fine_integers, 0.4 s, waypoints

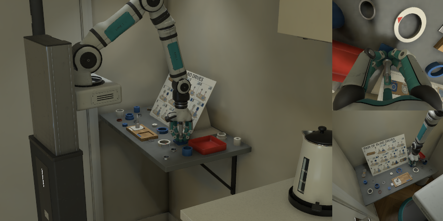R 469 -97 24, 0 0 -100, 61 79 0, 18, tips 0 -17 146, 15 -5 146, 9 13 147, -10 14 146, -17 -6 147. Base. Camera -678 -1673 792, 53 79 -31, 83 -56 -1
46875,-9730,2393,-10088,-29721,14,1750,0,-1677,14641,1468,-506,14648,930,1297,14678,-1038,1412,14639,-1711,-560,14655,0,0,0

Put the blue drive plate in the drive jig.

46770,-9524,3636,-10090,-29727,13,69,0,-177,13741,-732,194,13148,-370,-603,13178,362,-488,13239,489,140,13255,-4,-24,0
